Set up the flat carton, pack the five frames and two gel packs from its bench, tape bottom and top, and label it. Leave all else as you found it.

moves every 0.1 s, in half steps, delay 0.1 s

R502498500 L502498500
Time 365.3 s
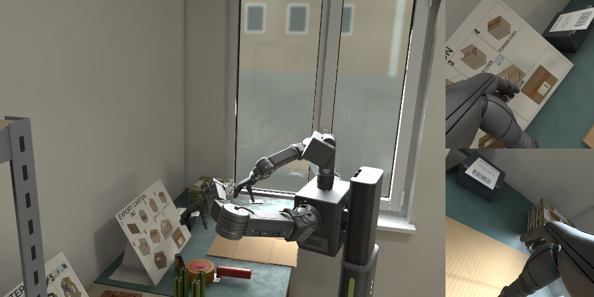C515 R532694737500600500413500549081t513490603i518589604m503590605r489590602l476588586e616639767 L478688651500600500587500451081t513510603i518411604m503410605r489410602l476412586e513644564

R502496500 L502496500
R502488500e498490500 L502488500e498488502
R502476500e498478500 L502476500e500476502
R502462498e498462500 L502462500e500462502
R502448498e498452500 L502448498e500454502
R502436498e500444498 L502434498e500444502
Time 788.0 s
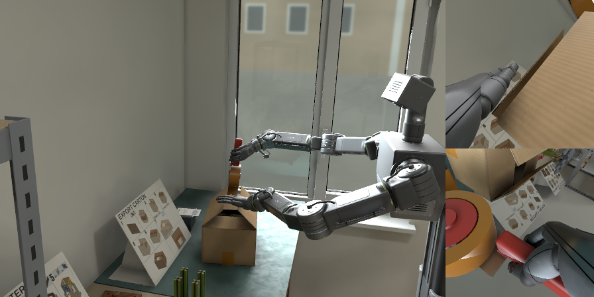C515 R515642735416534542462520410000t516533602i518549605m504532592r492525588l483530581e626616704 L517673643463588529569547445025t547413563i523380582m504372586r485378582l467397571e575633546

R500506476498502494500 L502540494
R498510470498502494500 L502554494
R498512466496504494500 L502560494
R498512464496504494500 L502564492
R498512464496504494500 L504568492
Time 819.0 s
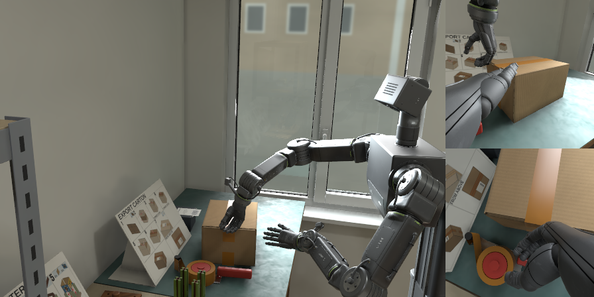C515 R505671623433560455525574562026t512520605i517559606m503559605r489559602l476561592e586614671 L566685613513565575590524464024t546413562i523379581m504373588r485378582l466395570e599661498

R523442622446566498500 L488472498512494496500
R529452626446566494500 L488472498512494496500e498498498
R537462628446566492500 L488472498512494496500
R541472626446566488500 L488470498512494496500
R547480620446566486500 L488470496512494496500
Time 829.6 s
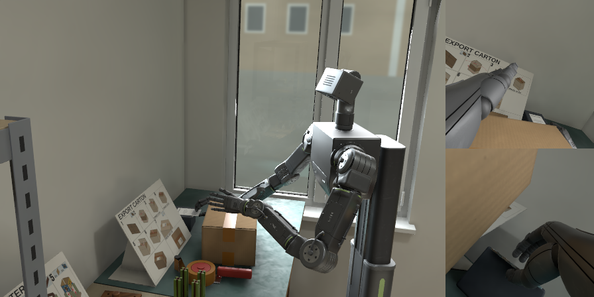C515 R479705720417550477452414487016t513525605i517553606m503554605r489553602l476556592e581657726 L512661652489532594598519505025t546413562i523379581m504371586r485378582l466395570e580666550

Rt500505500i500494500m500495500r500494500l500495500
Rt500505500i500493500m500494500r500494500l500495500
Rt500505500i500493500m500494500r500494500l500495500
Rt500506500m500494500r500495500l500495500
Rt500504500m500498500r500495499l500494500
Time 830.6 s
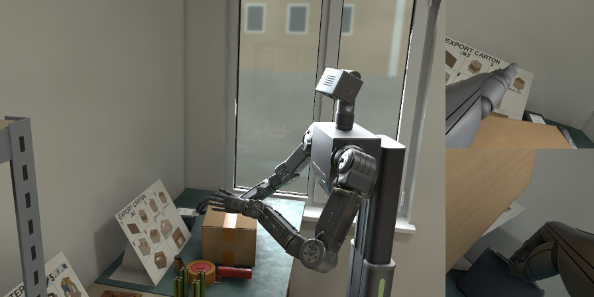C515 R479705720417550477452413487000t513533604i517543606m503544604r489542603l477541592e582657726 L512661652489532594598519505025t546413562i523379581m504371586r485378582l466395570e580666550

R532476494t502516494
R544466492i499490496
R550458492
R548458492t501516494i499493497m501497499r501497498e556476540
R546458490
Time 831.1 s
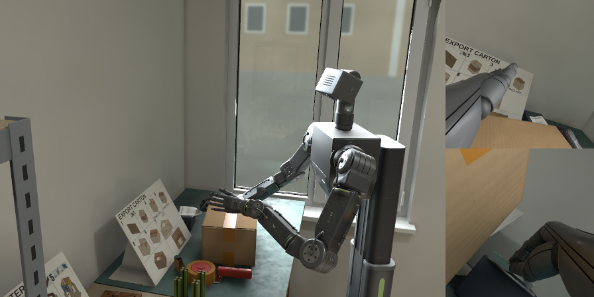C515 R485700720417550477451414487000t512534604i517541605m503544605r490539602l476540592e592654733 L512661652489532594598520505025t546413562i523379581m504371586r485378582l466395570e580666550

R542460490
R538464490
R532470492m500495498r500501500
R522480494
hold
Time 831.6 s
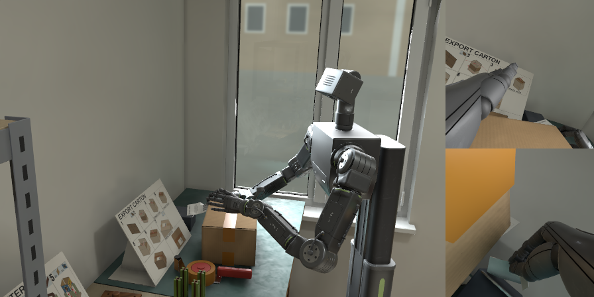C515 R492693718417551477451414487000t512534604i518541605m504544605r490539601l476540592e601650738 L512661652489532594598520505025t546413562i523379581m504371586r485378582l466395570e580666550

hold
hold
Rt503516494i499494498m500495497r499501500
hold
hold
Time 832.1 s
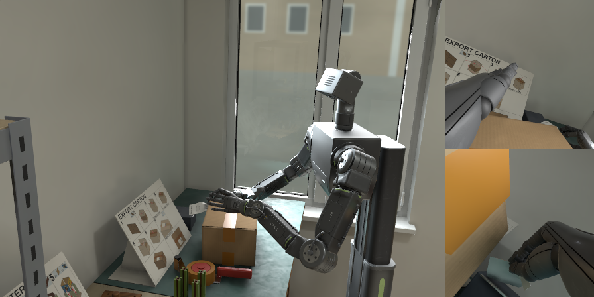C515 R493693718417550477452414487000t512534604i519541605m504544605r490540601l476540592e601650739 L512661652489532594598519505025t546413562i523379581m504371586r485378582l466395570e580666550

hold
hold
R504500500
hold
hold
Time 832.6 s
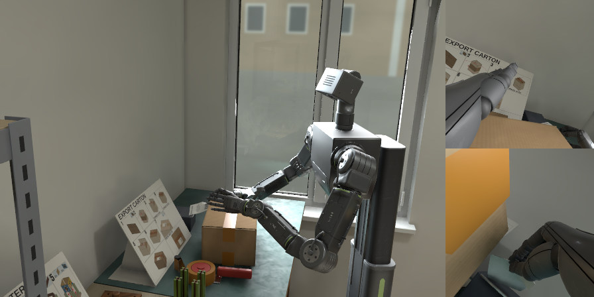C515 R493693718417550477452414487000t513534604i519542605m503544605r489540601l476540592e601650739 L512661652489532594598519505025t546413562i523379581m504371586r485378582l466395570e580666550

R502498498
hold
hold
Lt503502501i499501501
Lt516515509i498508508m500505505r500502502
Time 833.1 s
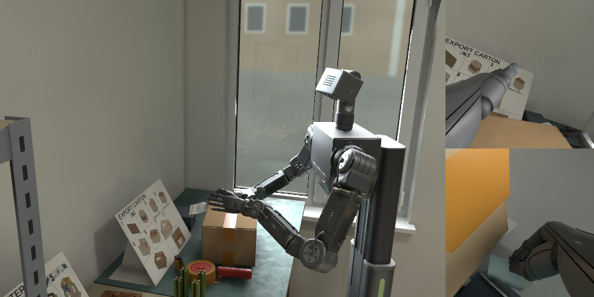C515 R493693718417550477452414487000t513534604i519542605m503544605r489540601l476540592e601650739 L512661652489532594598519505025t546413562i523379582m504371586r485378582l466395570e580666550

Lt518539525i497516515m500517513r501509508l501503504
Lt502564537i496523518m500531517r503518514l505508509
Rt504515494i498492497m500494497 Lt466578535i497523515m499530513r503522515l507510511
Lt453564521m499521507r503517510l508511510
Lt459540506i499510505m500511503r502512506
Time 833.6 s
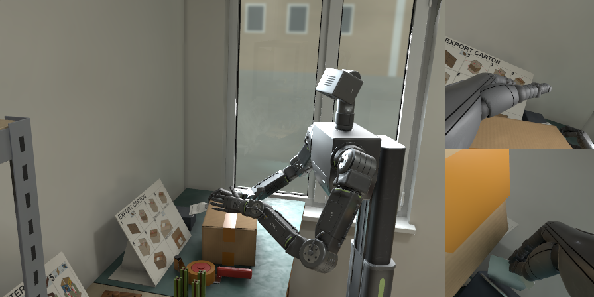C515 R493693718417550477452414487000t513534604i518542605m503544605r489540601l476540592e601650739 L512661652489532594598519505066t546482603i518404601m503403603r488398597l472403579e580666550

Lt481518499r501510504
Lt492508498l501504503
R504492502 Lt495494500i500506501m500507500r500510501l501507505
R506482508 Lt496488501i500511501m500512500r500512500l502511506
R508462514 Li500515501m500512500r500512500
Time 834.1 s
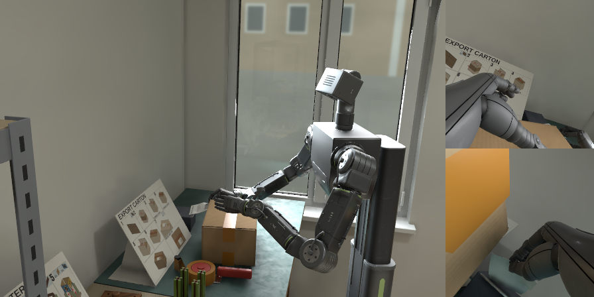C515 R493692719417550477452414487000t513534604i518542605m503543604r489540601l476540592e601649739 L512661652489532594598519505081t514507604i518414605m504413605r489413602l476413586e580666550

R510440518 Li500513500m500512500r500512500l501507503
R514418520 Lt500497500i500512500m500512500r500513500l500507503
R518398514 Lt500498499i500511500m500512500r500512500l500511502
R522392498500496502500 L500500492500504502500t500498498i500512500m500512500r500512500l500515501
R522394478500488506500 L496500478498510508500t500493499i500512500m500512500r500512500l500512500
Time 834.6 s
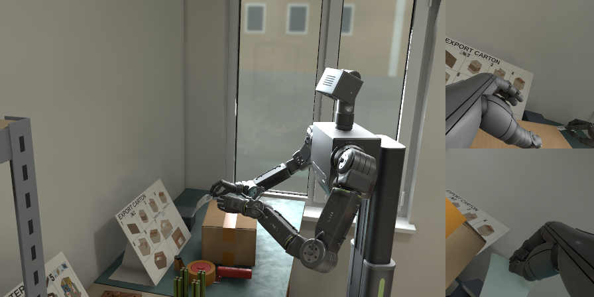C515 R495679722417551477451414487000t513534604i518542605m503543604r489540601l476540592e607640746 L512661652489532594598519505050t513496605i518434605m504432605r489432602l477428592e580666550

R524410446498476508500 L490500458492522518500t500490500i500512500m500512500r500512500l500510500
R524430412496462512500 L484500432486536528500t500489500i500511500m500512500r500512500l500511500
R526448386494450512500 L480498410478546536500t500489500i500506500m500505500r500505500l500511500
R527460372494444512500 L482496396472552538500t500489500i500504500m500506500r500505500l500505500
R531466368494440510500 L486494390468554538500t500488500l500503500
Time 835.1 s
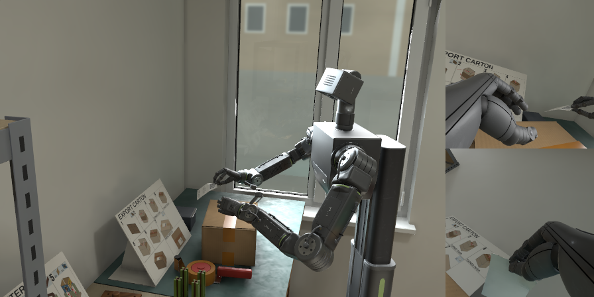C515 R500664709421545459460411479000t513534604i518542605m503543604r489540601l476540592e605631750 L510662642502539592593534484022t513482605i518449606m504447606r489448602l477446592e569648533

R535470366492438506500 L492492390462556538500t500497499i500503499m500502499
R537474366492436502500 L500490394456556536500t500492497i500505498m500504498e444320448
R539478366494434498500 L506490400452558536500t500496500i500499500m500501500e454330470
R539482368494434494500 L510492408448558534500t500494499i500501500m500501500e462346488
R537486368496434492500t502515494 L514492418444560534500t501490498i500503499m500502500e466360504
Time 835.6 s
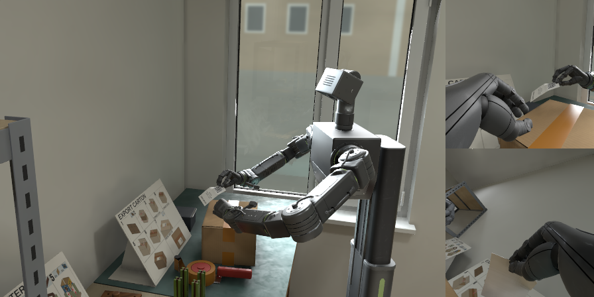C515 R507659682442540429473408470000t513534604i518542605m503543604r489540601l476540592e595632749 L510661623520564575569545443007t513472604i518452605m504451605r489450602l476448592e558615522

R535490372496436490500e450514482 L516494428442558534500t500500501i500499500m500499500e470370514
R535492374498436490500e422528466 L516494440440558536500
R535494376498436490500 L516496450440558536500t499505502
R533496378500436488500 L516496462440556538500
R531496382502438488500 L514496470440554540500
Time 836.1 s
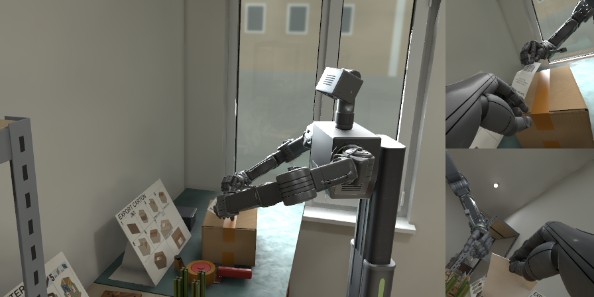C515 R515657657479540411482409463000t513534604i518542605m503543604r489540601l476540592e581637743 L513661609523590536531529409007t513471605i518451605m504450605r489450602l477448592e553592526

R530498384506440486500 L512498480440554542500e478418552
R526500394506444488500 L510500486444548538500e480438550
R522500412506454490500 L506500492454540534500e484458540
R516498436506466492500 L504500496468528524500e488472530
L504500498480516516500
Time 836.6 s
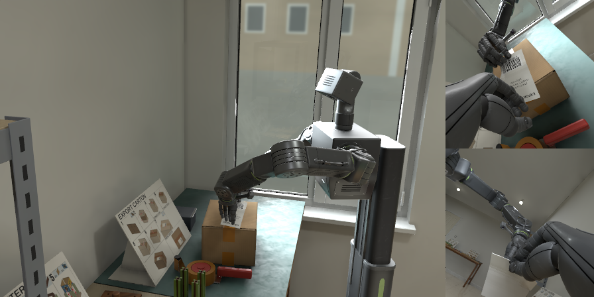C515 R521657636516542411489411456000t513534604i518542605m503543604r489540601l476540592e566640732 L514662604504600496496497400008t513471605i518451605m504450605r489450602l476448592e549580534

R506498482
hold
hold
Ri499492497m501494497
hold
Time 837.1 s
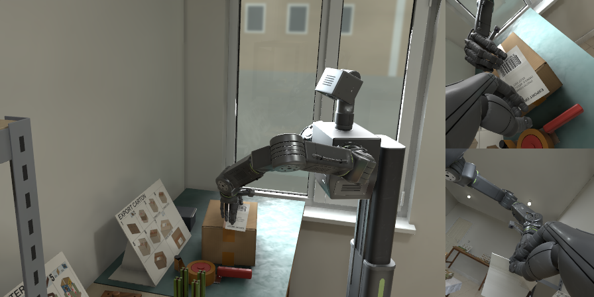C515 R522657633522543413490412454000t513534604i518542605m503543604r489540601l476540592e564640730 L514662604499599490492490401008t513471605i518451605m504450605r489450602l477448592e549578535

hold
hold
L502500502
hold
hold
